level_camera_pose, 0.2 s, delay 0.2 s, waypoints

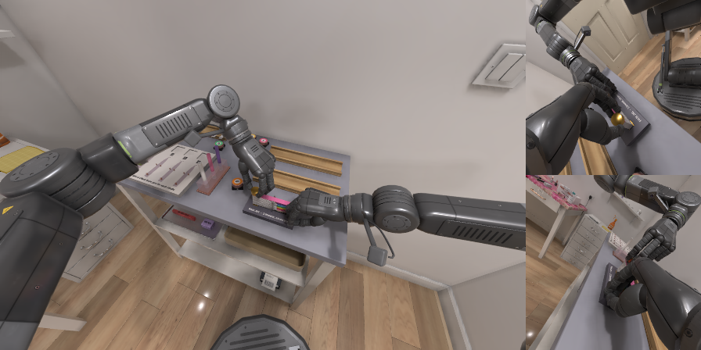R 87 415 242, -40 91 15, -85 -42 32, 0, tips 15 41 121, 24 49 125, 6 48 125, -10 43 56, -22 42 51. L -14 362 308, 0 100 -1, -80 1 60, 20, tips 16 -28 125, 24 -63 126, 6 -63 126, -10 -41 59, -22 -41 53. Base. Head -8 38. Camera 448, 1 71 71, 100 -2 0
R522604311460591515415458532000t500500500i500500500m500500500r500500500l500500500 L497590327500600499420501560020t500500500i500500500m500500500r500500500l500500500 B500500500 E500500

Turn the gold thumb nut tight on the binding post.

R522604311461591514415459532000i499499499m500498499r499499500 L497590327500600499420501560024t500502500i500497500m500497500r500500501
